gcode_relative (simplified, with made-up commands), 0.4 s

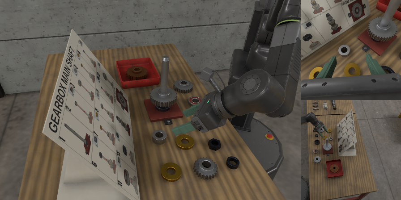R 638 -257 80, -12 -69 -71, -99 16 1, 72. Base. Camera 1137 -200 537, -75 -23 -61, -31 95 2

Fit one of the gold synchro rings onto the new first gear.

G91 G1 X84.6 Y18.1 Z-2.8
